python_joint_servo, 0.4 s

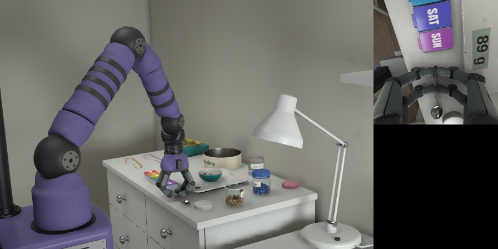R joints -21 40 6 108 -8 32 40, 487 203 821, 0 0 -100, 99 -13 0, 4, tips 19 -11 131, 18 9 131, -18 9 130, -18 -10 130. Torso joints 522. Camera -265 -1308 1426, 46 86 -21, 88 -48 -4
arm.servo_j([-0.364, 0.696, 0.108, 1.889, -0.139, 0.563, 0.699])
arm.gripper.move(0.004)
arm.move_thumb(0.019, -0.011, 0.131)
arm.move_index(0.018, 0.009, 0.131)
arm.move_middle(-0.018, 0.009, 0.130)
arm.move_ring(-0.018, -0.010, 0.130)
torso.move(0.522)

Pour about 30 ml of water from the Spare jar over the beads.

arm.servo_j([-0.359, 0.695, 0.111, 1.890, -0.137, 0.561, 0.695])
arm.gripper.move(0.020)
arm.move_thumb(0.019, -0.019, 0.131)
arm.move_index(0.018, 0.019, 0.131)
arm.move_middle(-0.018, 0.018, 0.131)
arm.move_ring(-0.018, -0.018, 0.131)
